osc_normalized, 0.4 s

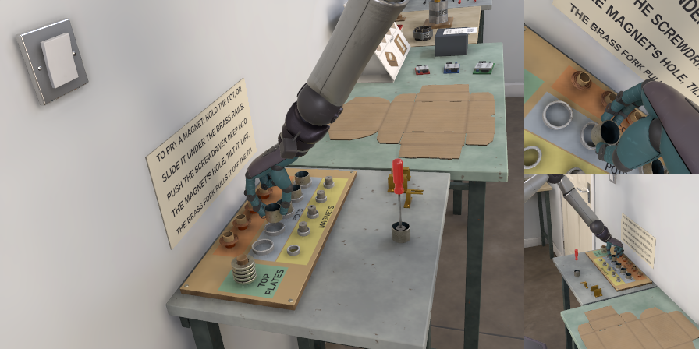R 680 25 50, 0 0 -100, 100 9 0, 26, tips 15 24 124, 24 64 126, 6 67 125, -10 42 56, -22 42 51. Base. Camera 242 772 554, 46 -77 -44, -88 -44 -15

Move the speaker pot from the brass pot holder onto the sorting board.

[0.001, 0.002, -0.006, 0.000, 0.000, 0.000, 0.76, 0.000, 0.000, 0.000, 0.000, 0.000, 0.000, 0.000, 0.000, 0.000, 0.000, 0.000, 0.000, 0.000, 0.000, 0.000, 0.000, 0.000, 0.000]
